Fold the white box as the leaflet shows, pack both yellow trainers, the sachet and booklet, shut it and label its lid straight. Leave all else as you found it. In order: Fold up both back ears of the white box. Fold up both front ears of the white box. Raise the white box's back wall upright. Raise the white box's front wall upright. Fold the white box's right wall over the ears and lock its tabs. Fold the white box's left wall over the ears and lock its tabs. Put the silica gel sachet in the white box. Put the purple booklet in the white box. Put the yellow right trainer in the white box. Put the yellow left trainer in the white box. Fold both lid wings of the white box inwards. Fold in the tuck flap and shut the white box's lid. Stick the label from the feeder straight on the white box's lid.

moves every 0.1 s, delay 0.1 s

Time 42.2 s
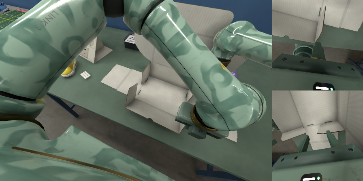C555 R563598316493599487546515588059e602538260 L540597274510599509588495453000e485514314 E525555

hold
L499501500499500501500
L500500501
hold
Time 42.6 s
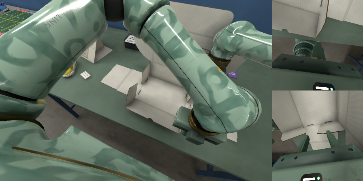C555 R563598316493599487546515588059e602538260 L538599270508600504588495453000e485517315 E525555

L501502502
L503510506499500500500
L505516510
L508508516500500501500
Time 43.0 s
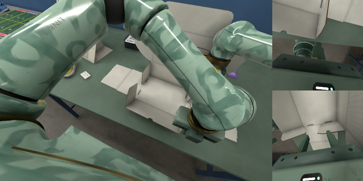C555 R563598316493599487546515588059e602538261 L539601272508600503588495453000e485518315 E525555

L510496520502500501500
L511490520503500500500e498499501
L510491519505500499500
L510493521508499498500
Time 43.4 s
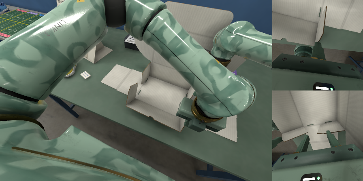C555 R563598316493599487546515588059e602538261 L543600280507600506588497453000e485520316 E525555

L511495522510499497500
L512497523512500495500
L511499523515500494500
L510501522516500493500
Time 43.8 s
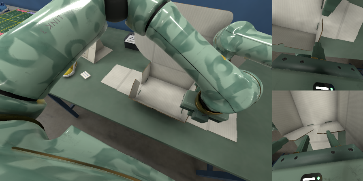C555 R563598316493599487546515588059e602538261 L548598289513597522588499453000e485517315 E525555

L509501521516500492500
L509501519515500492500
L509503520514500493500
L508505518513500494500
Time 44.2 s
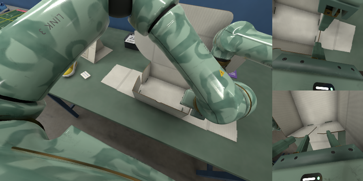C555 R563598316493599487546515588059e602538261 L552597298524587544588500453000e488513311 E525555

L506505515510500495500
L504505509506500497500
hold
hold
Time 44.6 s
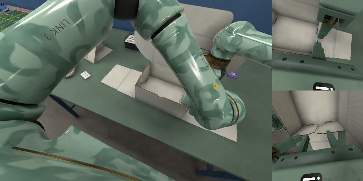C555 R563598316493599487546515588059e602538261 L554598303529578555588500453000e491513309 E525555

hold
R501508501504500497500
R501510501510500495500
R501510501510500495500
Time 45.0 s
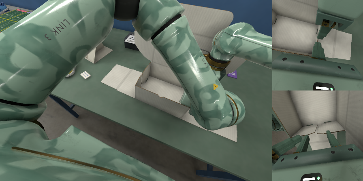C555 R563599316496600492546509588059e603538260 L554598303529578555588500453000e491513309 E525555

R501510501506500497500
R501508502502500499500
R501508501
hold
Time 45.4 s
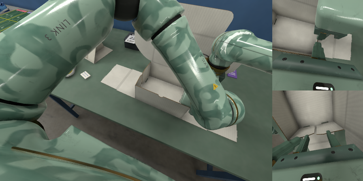C555 R563600316501600501546498589059e605538257 L554598303529578555588500453000e491514309 E525555

hold
L491493495
L483485492498500501510
L479482498497500501507
R501508501499500500504 L477486506495500502505
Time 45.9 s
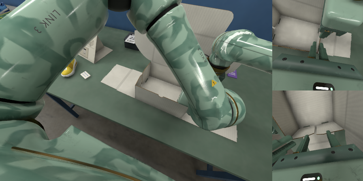C555 R563600316500600501546499589059e605538257 L551595301529579555588500453011e489510309 E525555

R499507501 L472492518492500504500
R497508502499500500503 L468496528489500506521
R495508503 L466499532488499507500
R495508503499500500504 L466499533488499507510
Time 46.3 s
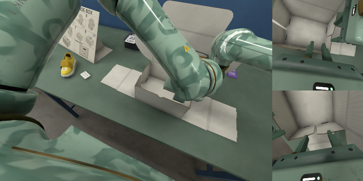C555 R563599316500600501546499589064e605538258 L539590308525586545588499453027e473507318 E525555

R496508502 L466499534489500506500
R496508502 L466500534491500505508
L467501533494500504500
L467502534497500502508
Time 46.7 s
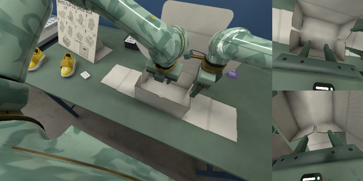C555 R561599317500600501546499589068e603538259 L522590325516594529589500453045e451510326 E525555

L467502534498500502500
L468503534498500502500
L474511529498499502500
L482522522498499501496
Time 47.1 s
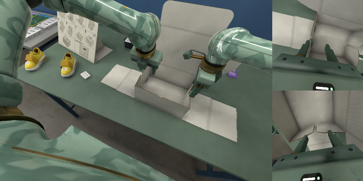C555 R561599317500600501546499589068e603538259 L509591338514596526588500453053e434514328 E525555

L493533514
L501543508500500500496
L504547505
L504544505501500500482
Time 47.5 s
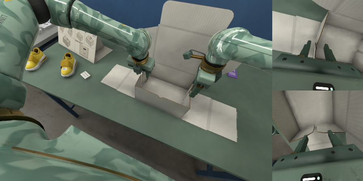C555 R561599317500600501546499589068e603538259 L505605344513596524589500454044e431524330 E525555

L503528502
L503511500
hold
hold
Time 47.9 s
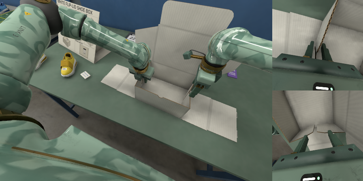C555 R561599317500600501546499589068e603538259 L506618346513596525589500454026e434532332 E525555

hold
L500500500500500500474
hold
hold
hold
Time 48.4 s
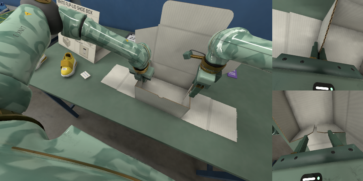C555 R561599317500600501546499589068e603538259 L506618346513596525589500454003e435532332 E525555

L500501500
L501503500
L501504500
hold
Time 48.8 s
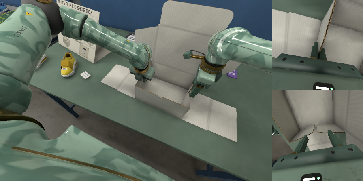C555 R561599317500600501546499589068e603538259 L507618345513596525589500454003e435532332 E525555

hold
R503491499499502501497
R507476496500504501483 L500503500
R514477493501509503500
R521489488501514505485
